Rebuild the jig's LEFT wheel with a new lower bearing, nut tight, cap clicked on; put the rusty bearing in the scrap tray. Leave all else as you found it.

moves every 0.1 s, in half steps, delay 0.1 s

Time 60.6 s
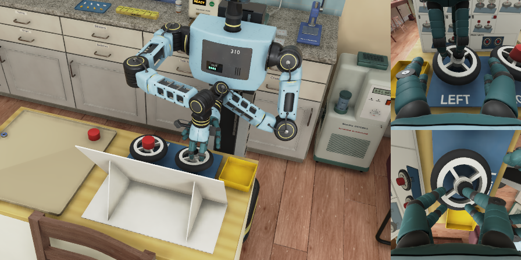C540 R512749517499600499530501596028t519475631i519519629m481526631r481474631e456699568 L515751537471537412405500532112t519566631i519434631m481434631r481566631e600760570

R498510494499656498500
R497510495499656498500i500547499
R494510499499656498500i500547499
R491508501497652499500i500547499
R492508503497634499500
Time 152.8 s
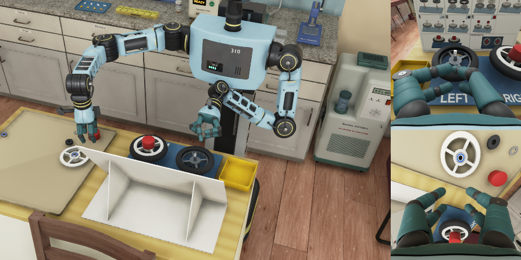C540 R416744530504600500488500599035t518475631i519526631m481525631r481474631e421698606 L515750538471538412405500532000t501499632i519487606m481488606r481512606e600762576

R638494486501452494500
R642496486501452494500
R644498485502452496500 L502498499498500501500
R645500487502452496500 L500494496494500502500
R645500487502452496500 L497490492490500504500
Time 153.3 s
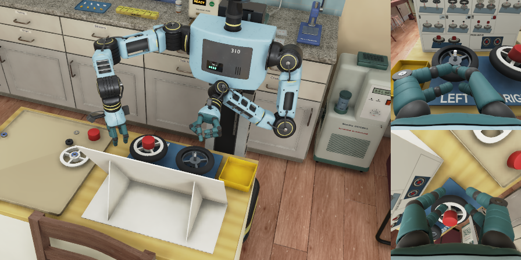C540 R443743527506600503456500590035t518475631i519526631m481525631r481474631e423699601 L515750538471537412405500531000t501499632i519487606m481488606r481513606e600762576

R644500485502452496500 L497488488489500505500
R644498485504450495500e546500434 L498488489490500504500
R644498485504450495500e554498428
R644498485504452495500e558494431
R642500486502452496500e565500431 L501498502498500501500
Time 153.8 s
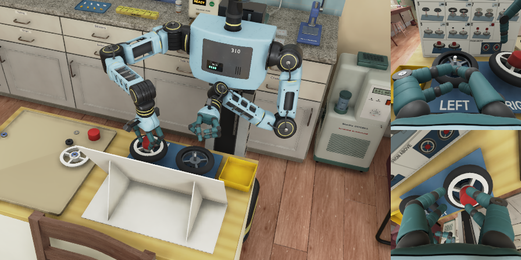C540 R471743524506600507429499570035t518475631i519526631m481525631r481474631e431699588 L514748536470531410405500531000t501499632i519487606m481488606r481512606e600761575

R642502486502452496500
R641504487502452496500
R632506488502456496500 L501500502
R617508490502462496500
R592508492502470499500
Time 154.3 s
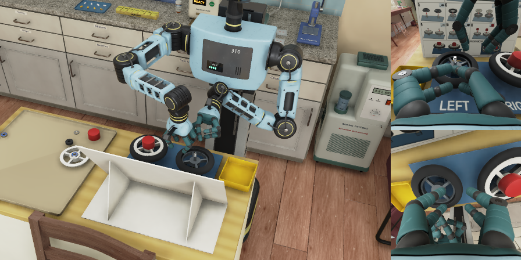C540 R499744521505599512410500544035t518475631i519526631m481525631r481474631e446699574 L514748536470531410405500531000t501499632i519487606m481488606r481512606e600761575

R566506496502478499500
R539504499
R520502502499492498500
R508500502
hold
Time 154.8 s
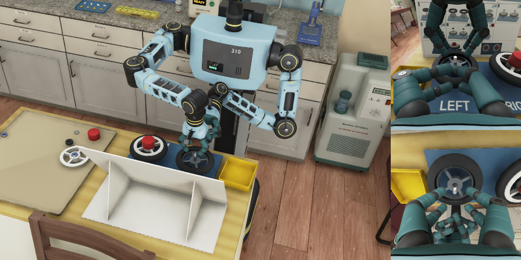C540 R509746520504599513405500532035t518475631i519526631m481525631r481474631e455699569 L514748536470531410405500531000t501499632i519487606m481488606r481512606e600761575

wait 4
R498500501
hold
hold
hold
R499502503500494500500
R501504502500488500500
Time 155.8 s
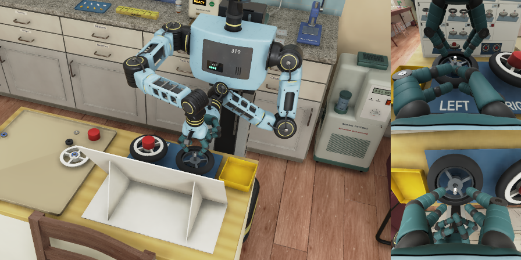C540 R509746520504599513405500531035t518475631i519526631m481525631r481474631e455700569 L514748536470531410405500531000t501499632i519487606m481488606r481512606e600761575

R501510502500474500500
R501514502500464500500
R501518502500456500500
R501520502500454500500
R504522502500452500500
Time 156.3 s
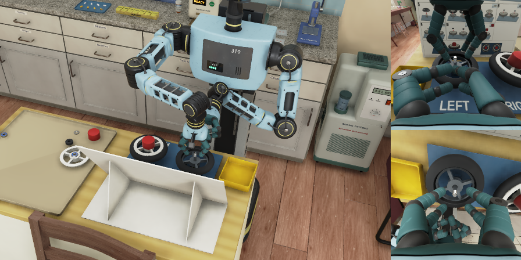C540 R509748520502599514401500511035t518475631i519526631m481525631r481474631e456700568 L514748536470531410405500531000t501499632i519487606m481488606r481512606e600761575

R504524502500452500500
R504530502500460500500
R501536502500468500500
R501542502
R501546502
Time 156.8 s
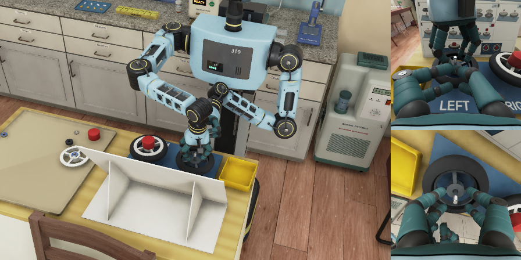C540 R510754520498599514401500483035t518475631i519526631m481525631r481474631e458702568 L514748536470531410405500531000t501499632i519487606m481488606r481512606e600761575

R499544503
R499536503
R501522502
hold
hold
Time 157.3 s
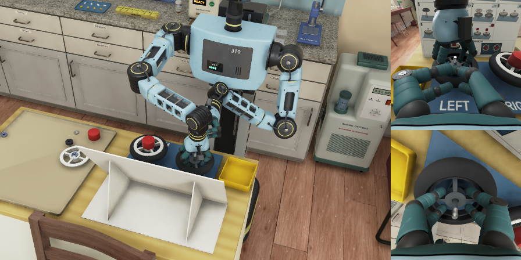C540 R509761520498599514402500481035t518475631i519526631m481525631r481474631e459705568 L514748536470531410405500531000t501499632i519487606m481488606r481512606e600761575

hold
hold
Rt500504500i500495500m500495500r500505500
hold
Rt500504500m500495500r500505500
Rt500504500i500496500m500495500r500506500
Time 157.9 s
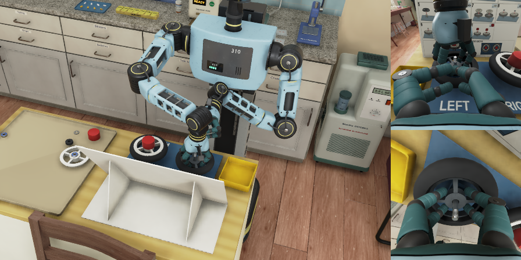C540 R510762520498599514402500481028t519478631i519522631m481522631r481478631e459705568 L514748535470531410405500531000t501499632i519487606m481488606r481512606e600761575

Rt500504500i500496500m500495500r500505500
Rt500502500i500496500m500495500r500506500
Rt500505498i500491497m500491497r500510496
R499500503t500518492i500472487m500472486r500528486
Rt500529484i500458472m500459471r500542471
Rt500531483i500456468m500457468r500544468
Rt499529484m500459470r500542469
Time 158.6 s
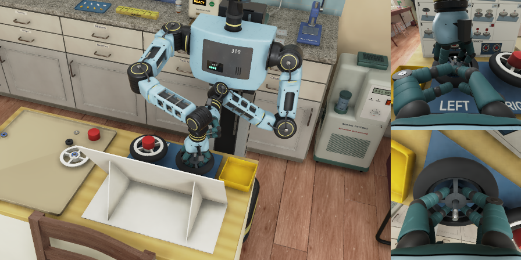C540 R510762520498599514402500481018t519483629i519517630m481515630r481485630e459706568 L514748535470531410405500531000t501499632i519487606m481488606r481512606e600761575

Ri500458469m500460469r500542468
Rt498526485
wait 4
R501494502
hold
hold
R499494503500506500500
R499494503500514500500
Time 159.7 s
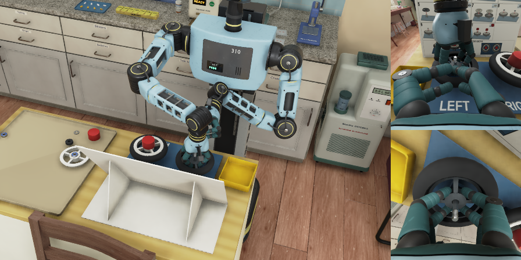C540 R510762520498599514402500481015t520485628i519516630m481514629r481485630e458706568 L514748535470531410405500531000t501499632i519487606m481488606r481512606e600761575

R499494503500526500500
R501496502500536500500
R501496502500544500500
R501494502500548500500
R499494503500548500500
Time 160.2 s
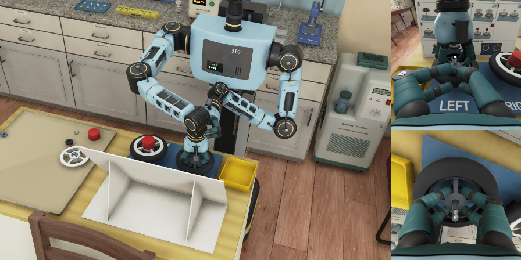C540 R510762520501599514400500502015t520485628i519516630m481514629r481485630e458706568 L514748536470531410405500531000t501499632i519487606m481488606r481512606e600761575

R499496503501546502500
R499496503501540502500
R501496502500530500500
R501496502500520500500
hold
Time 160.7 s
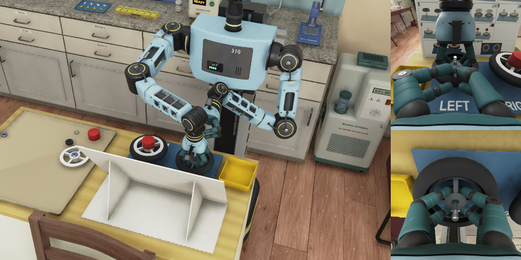C540 R510762520504599514404500529015t520485628i519516630m481514629r481485630e456707569 L514748535470531410405500531000t501499632i519487606m481488606r481512606e600761575

hold
hold
hold
L498500494496500500500
L495504482492500503500
L490506461484500505500
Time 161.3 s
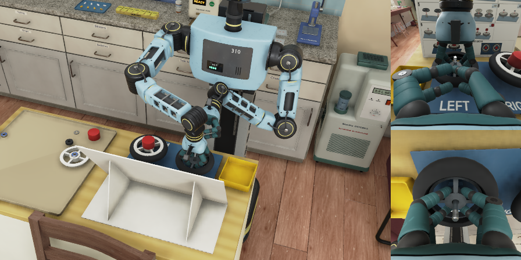C540 R510762520505599514405500532015t520485628i519516630m481514629r481485630e456707569 L514748535470531410405500531000t501499632i519487606m481488606r481512606e600761575

L485510446480500506500
L483508440483500506500e505488466
L483506442
L488508458494500502500
L492514472
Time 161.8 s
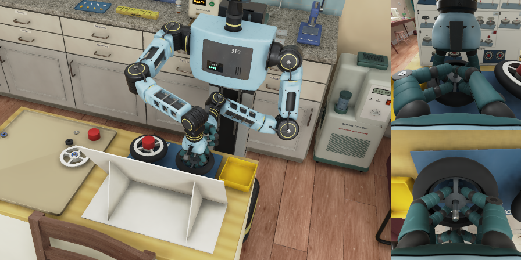C540 R510762520504599514405500532015t520485628i519516630m481514629r481485630e456707569 L511750525470520407405500531000t501499632i519487606m481488606r481512606e601759570

L497518488
L500518496
hold
Lt499501499
Lt498501499
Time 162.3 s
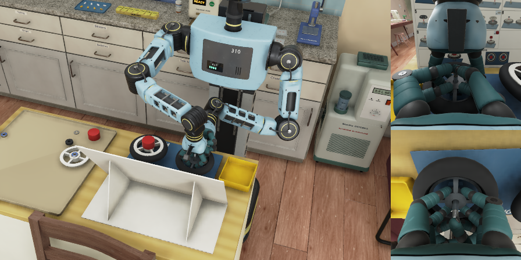C540 R510762520504599514405500532015t520485628i519516630m481514629r481485630e456707569 L510752522469518407405500531000t503499633i519487606m481488606r481512606e601759569

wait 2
R501492502 L501508502
R501488502 Lt497501499
R501484502 Lt496501499
R501482502
R501484502
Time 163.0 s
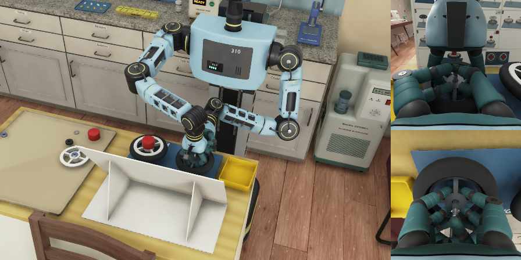C540 R510761520504599514405500532015t520485628i519516630m481514629r481485630e456707569 L510752522469518407405500531000t504499632i519487606m481488606r481512606e601759569

Lt495502499
hold
Lt495502499
Lt495502499
R498494501500500500500 Lt494502499
Lt494502499
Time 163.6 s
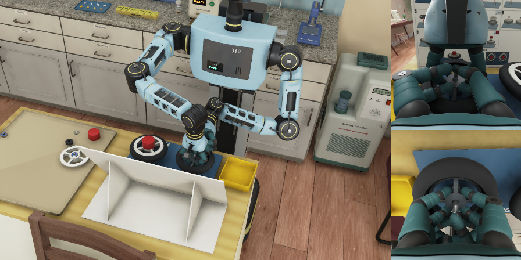C540 R510760520504599514405500532015t521485628i519516630m481514629r481485630e456706569 L510752522469518407405500531000t502499632i519487606m481488605r481512605e601759569

Lt495503499r500501500
L500504500t495499496
L501490502t495503497m500499500
L504484507t496504497
L508484516
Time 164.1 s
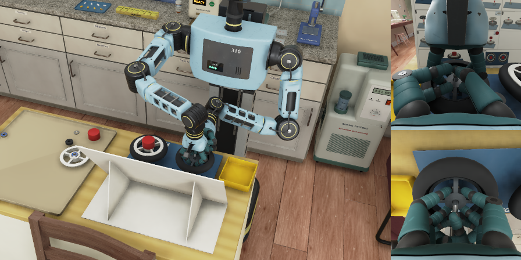C540 R509760520504599513405500532015t521485628i519516630m481514629r481485630e456706569 L510751522469519407405500531000t500498633i519487606m481488605r481513605e601759569

R501492502 L511482529503500501500
R501484502 L514480541508502497500t499500499e498504508
R501472502 L514470548514500496500t500498500m500501500r500499500e490504511
R501458502 L516458551517500494500e480506513
R501452502 L517446553520500494500e467506516
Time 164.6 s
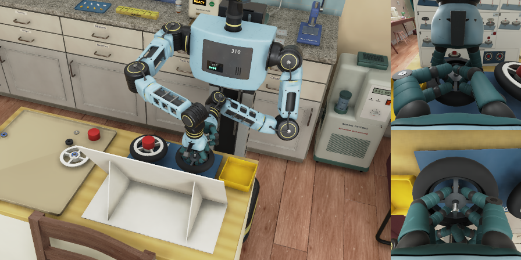C540 R509758520504599514405500532015t521485628i519516630m481514629r481486630e456705569 L512748527469523408405500532000t501501632i519487606m481487605r481513605e601760571

R499458503 L518442555519500493500e458508524
R499470503 L518444555519500493500e453510534
L517452553519500493500e452506528
L516466544516500495500e461500513
L511480529e475498502
